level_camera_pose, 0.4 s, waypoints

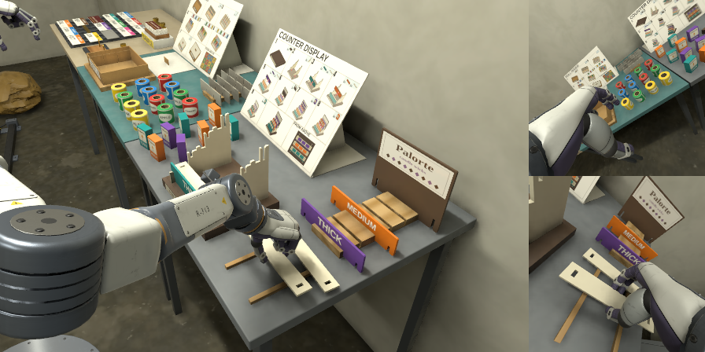R 19 619 583, 0 100 0, 86 0 52, 29, tips 15 25 124, 24 69 125, 6 69 125, -9 41 57, -21 40 52. L -699 391 1187, 15 98 9, -84 18 -51, 76, tips 15 -1 125, 24 -92 125, 6 -92 125, -10 -40 66, -21 -39 59. Base. Camera 664, 0 59 81, 100 0 0
R505655396500600500586500552029t500500500i500500500m500500500r500500500l500500500 L325598547515598509416518449076t500500500i500500500m500500500r500500500l500500500 B500500500

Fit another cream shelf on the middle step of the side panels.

R505654396500600500586500552014t502517495i499491498m500491497r499502499l500501499 Lt500500499
